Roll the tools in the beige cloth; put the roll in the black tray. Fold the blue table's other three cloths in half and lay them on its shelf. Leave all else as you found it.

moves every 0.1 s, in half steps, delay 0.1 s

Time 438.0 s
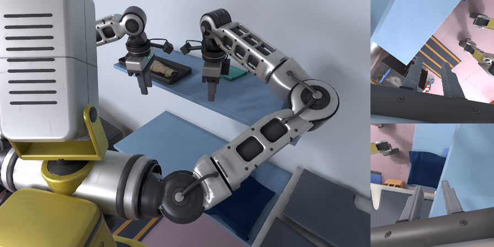C539 R519594399502600509525491596032e557564344 L467594413502600509475509404032e394559406

B490501430
B491501434
B491500438
B492500443
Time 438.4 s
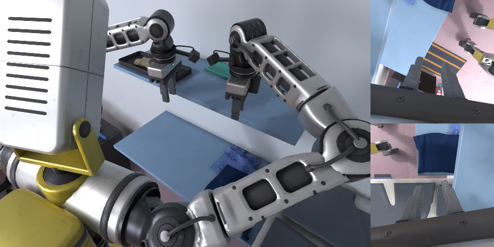C539 R533594376504600508545491589032e559564313 L485594401503600508455509411032e413559409

L500500500 B493500449
B493500455
B494500461
L499500501 B495501468
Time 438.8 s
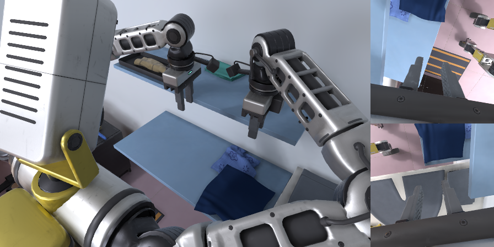C539 R541594358505600507558491581032e556564290 L497594390505600508442509419032e428559409

R499500501 B497501475
B498500483
R498500504 L499500501 B499499490
hold
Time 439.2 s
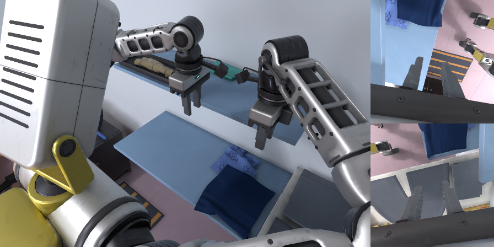C539 R543594350505600507564491577032e553564280 L501594384505600507436509423032e435559408

hold
hold
R500500500
hold
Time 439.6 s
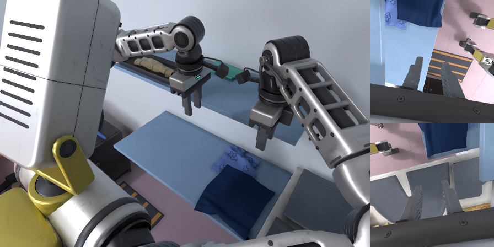C539 R543594350506600507564491577032e553564279 L501594384505600507436509424032e435559408

hold
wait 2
R500502500 L500502500
R500510500e500510500 L500510500e500510500
R500518500e500518500 L500518500e500518500
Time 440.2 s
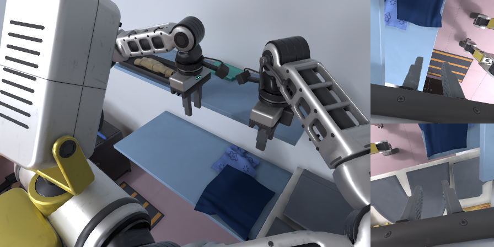C539 R543594349506600507564491577032e553564279 L501594384505600507436509424032e435559408

R500526500e500526500 L500526500e500526500
R500532500e500534500 L500532500e500534500
R500540500e500540500 L500540500e500540500
R500546500e501542499 L500546500e499542501
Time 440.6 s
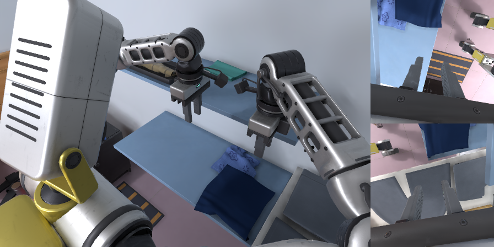C539 R543601349506600507564491576032e553570279 L501601384505600507436509424032e435565408

R500550500e501544499 L500550500e500544503
R500546500e501544499 L500546500e500544503
R500540500e500540500 L500540500e500542500
R500538500e500540500 L500538500e500540500
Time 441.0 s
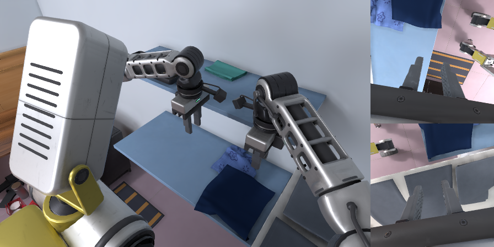C539 R543611349506600507564491576032e553580279 L501611384505600507436509424032e435575409

R500540500e500540500 L500540500e500540500
R500542500e500540500 L500542500e500540500
R500538500e500540500 L500540500e500540500
R500538500e500540500 L500540500e500540500
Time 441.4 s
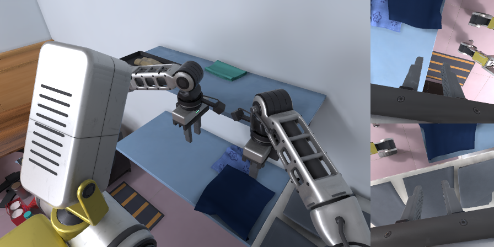C539 R543621349506600507564491577032e553589279 L501621384505600507436509424032e435584409

R500540500e500540500 L500538500e500540500
R500538500e500538500 L500538500e500538500
R500536500e500536500 L500536500e500536500
R500536500e500536500 L500536500e500536500
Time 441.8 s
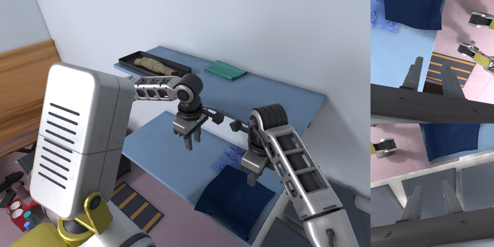C539 R543629349506600507564491577032e553597279 L501629384505600507436509424032e435593409

R500538500e500538500 L500538500e500538500
R500538500e500538500 L500538500e500538500
R500536500e500538500 L500536500e500538500
R500536500e500536500 L500536500e501536499
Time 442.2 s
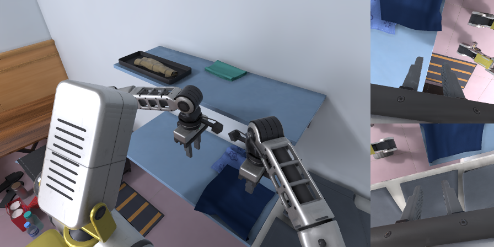C539 R543637349506600507564491576032e553606279 L501637384505600507436509424032e435601409

R500536500e500536500 L500536500e501536499
R500538500e500538500 L500538500e500538500
R500540500e500540500 L500540500e500540500
R500540500e500540500 L500540500e500540500
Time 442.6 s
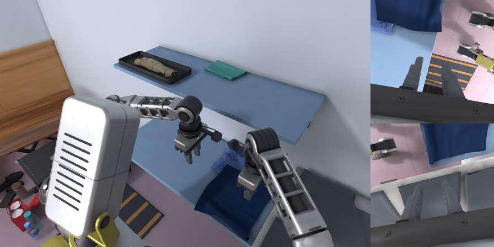C539 R543646349506600507564491577032e553614279 L501646384505600507436509424032e435609409

R500538500e500538500 L500538500e500538500
R500538500e500538500 L500536500e500536500
R500536500e500536500 L500536500e500536500
R500536500e500536500 L500536500e500536500
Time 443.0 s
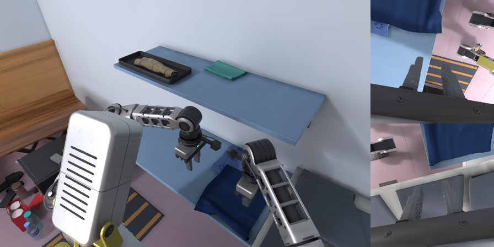C539 R543655349506600507564491577032e553623279 L501654384505600507436509424032e435618409

R500534500e500536500 L500536500e500536500
R500536500e500536500 L500536500e500536500
R500536500e500536500 L500536500e500536500
R500532500e499534501 L500532500e500534497
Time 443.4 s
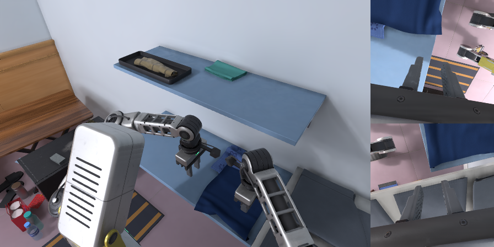C539 R543663349506600507564491576032e553631279 L501662384505600507436509424032e435626409

R500526500e497532503 L500526500e500532494
R500518500e499524501 L500518500e502524496
R500510500e500512500 L500510500e501512499
hold
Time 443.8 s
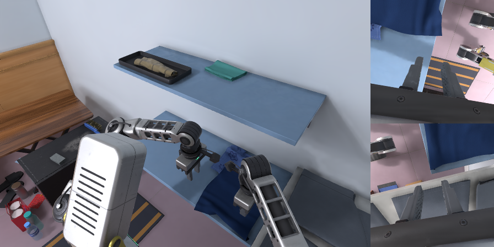C539 R543667349505600507564491576032e553638279 L501667384505600507436509424032e435633408

hold
hold
hold
R503522503 L504522504
R507546507499502501500 L508546509499502501500
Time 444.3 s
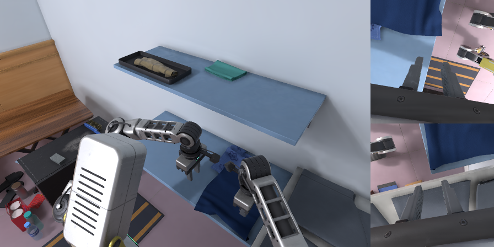C539 R543668349506600507564491577032e553638279 L502668384505600507436509424032e435633408

R513572512 L515572516
R518586514499502501500 L519584521497502500500
R520582520499502501500 L521582524497502500500
R523572523499502501500 L524572527497502500500e508534509
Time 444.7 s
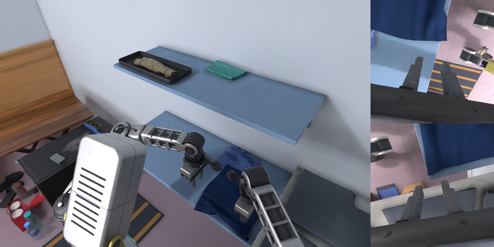C539 R546684352505600505565493576032e555644279 L505684388505600506435507425032e437641412

R528562529499502501500 L531562532499500501500
R533556535499500501500e504516529 L535556536499500501500
R537550539499500501500e501510534 L536550540499500501500
R537544539499500501500 L537546542499500501500
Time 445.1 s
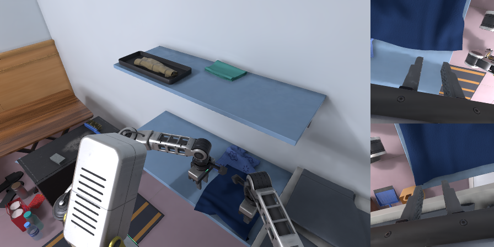C539 R553698359503600504566495575032e557649284 L512698395503600504434505425032e440649412

R533540535499500501500 L533540537497500503500
R531538532499500501500 L529536533
R525534528497500503500 L526534530499500501500
R523532525497500503500 L524534527497500503500
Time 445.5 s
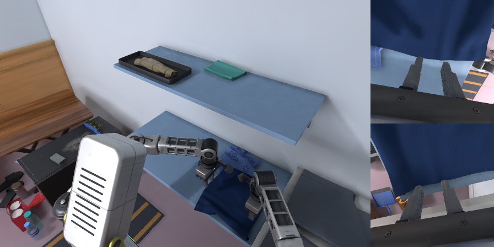C539 R560707367501600502566498575032e556652293 L519707404502600502434503425032e446655410

R519526521499500501500 L519526521
R513518515499500501500 L512518513499500501500
R505510506 L507508507
hold
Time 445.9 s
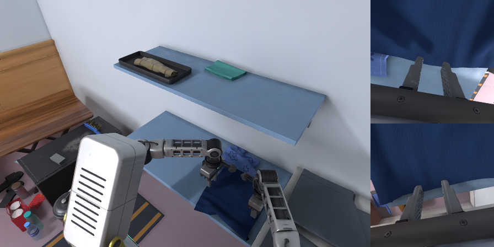C539 R564712371500600500566501575032e556655299 L522712408500600500434500425032e450659407

L500500500
hold
L500502500
R501508501 L500510500
R503516503 L501518501
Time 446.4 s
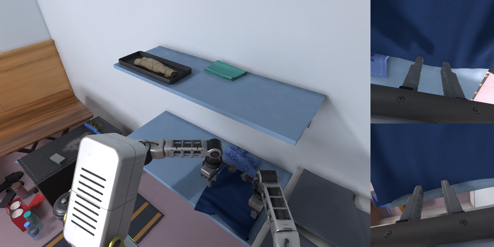C539 R564712371500600500566500575032e556656299 L523712408500600500434500425032e451660407

R501522504 L503522503
R501520504 L501520501
R501512501 L500512500
L500504500
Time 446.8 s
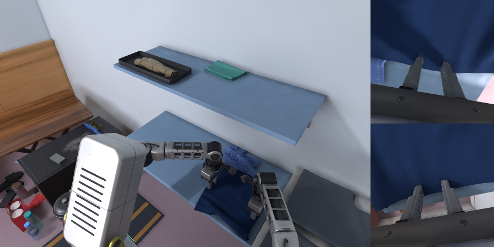C539 R564716372500600500566500575032e556657300 L523716408500600500434500425032e451662407

hold
hold
L500502500
R500504500 L500504500
R500506500 L500504500
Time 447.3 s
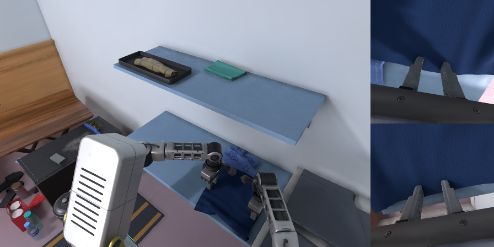C539 R564717372500600500566500575032e556658300 L523717408500600500434500425032e451662407

R500508500 L500504500
R500506500 L500506500
R500506500 L500508500
R500508500500500500493 L500508500500500500494
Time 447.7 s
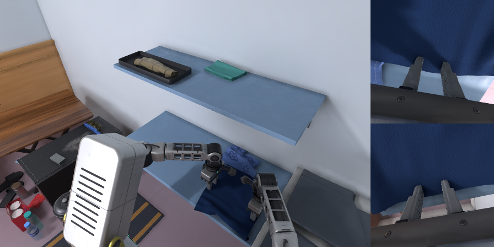C539 R564718372500600500566500575032e556658300 L523718408500600500434500425032e451663407

hold
hold
hold
R500508500500500500495 L500508500500500500494
hold
